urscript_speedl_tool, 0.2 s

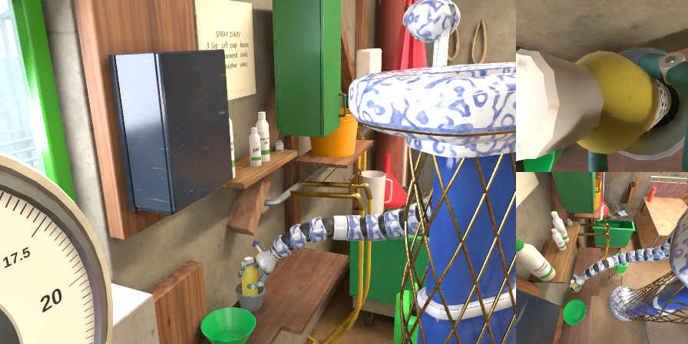R -89 901 1553, -74 67 3, 65 71 27, 59, tips 0 -34 145, 40 19 146, -32 12 145. Camera 1921, -1 28 96, 100 5 0

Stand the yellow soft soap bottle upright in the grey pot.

speedl(in_tool([-0.004, 0.007, 0.006, 0.00, 0.00, 0.00]), a=5)
rq_move(175)
set_thumb([0.000, 0.000, 0.000])
set_index([0.000, 0.000, 0.000])
set_middle([0.000, 0.000, 0.000])
